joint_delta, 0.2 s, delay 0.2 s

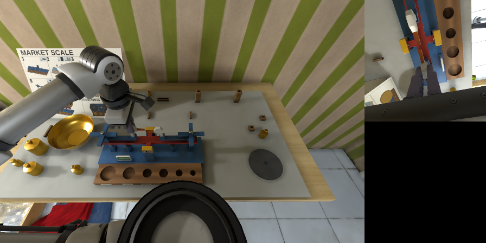R joints -98 101 73 132 71 95 54, 535 164 181, 1 0 -100, -100 1 -1, 9. Torso joints 651. Base. Head 0 52. Camera 245 0 586, 61 0 -79, 0 -100 0

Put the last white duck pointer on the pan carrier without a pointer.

R499497509505511496499491 B500500500 E500500
